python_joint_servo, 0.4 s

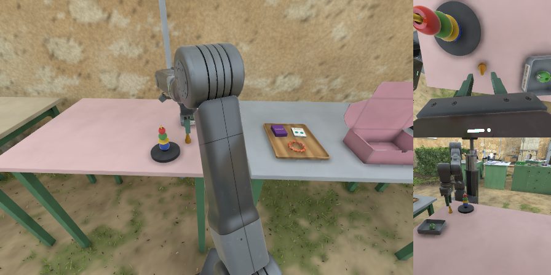R joints -48 36 64 0 81 -77, 483 370 80, 0 -1 -100, 82 57 -1, 40. Torso joints 273. Base. Camera -89 36 510, 74 31 -59, 39 -92 0
arm.servo_j([-0.835, 0.624, 1.110, -0.001, 1.412, -1.339])
arm.gripper.move(0.040)
torso.move(0.273)
base.move(0.000, 0.000, 0.000)

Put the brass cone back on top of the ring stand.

arm.servo_j([-0.835, 0.644, 1.168, 0.003, 1.326, -1.331])
